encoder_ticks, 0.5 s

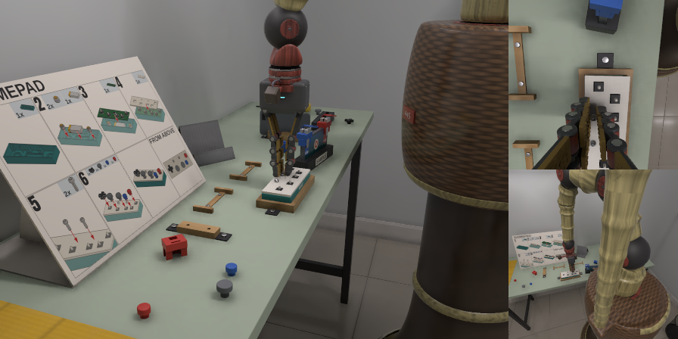R joints -4 29 48 94 0 9 115, 471 34 51, -1 0 -100, -93 36 1, 8. Torso joints 394. Base. Camera 587 939 382, -6 -94 -35, -100 6 0
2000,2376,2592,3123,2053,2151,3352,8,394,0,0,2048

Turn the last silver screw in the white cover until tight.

1996,2374,2596,3123,2026,2149,3604,18,394,0,0,2048
